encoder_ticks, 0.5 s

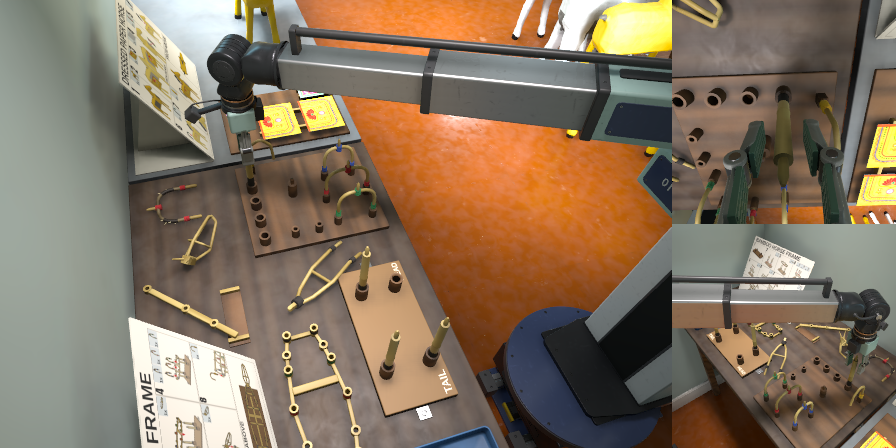R joints 32 85 232 232 0 -84 -32, 826 -494 127, 0 0 -100, 0 -100 0, 36. Torso joints 694. Base. Camera 884 317 884, -20 -59 -79, -96 29 3
2417,3010,232,232,2047,1089,1679,36,694,0,0,2048

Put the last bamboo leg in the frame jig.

2417,3010,232,232,2047,1089,1679,0,694,0,0,2048
